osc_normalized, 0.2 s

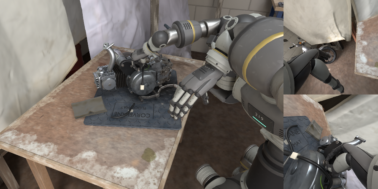R 370 -612 194, -15 -33 -93, 90 -43 1, 1, tips 11 28 104, 21 46 105, 5 38 53, -8 35 48, -19 35 44. L 469 -51 392, 0 0 -100, -100 0 0, 81, tips 13 10 103, 18 -89 104, 3 -90 105, -11 -90 102, -24 -88 86. Camera 749 296 739, -32 -74 -59, -92 40 0

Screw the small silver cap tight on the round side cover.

[0.000, 0.000, 0.000, 0.003, -0.003, 0.011, 1.00, -0.021, -0.088, 0.034, -0.003, 0.082, 0.038, 0.000, 0.000, 0.000, 0.000, 0.000, 0.000, -0.002, -0.006, 0.000, 0.000, 0.000, 0.000, 0.000, 0.000, 0.000, -1.00, 0.000, 0.000, 0.000, 0.000, 0.000, 0.000, 0.000, 0.000, 0.000, 0.000, 0.000, 0.000, 0.000, 0.000, 0.000]
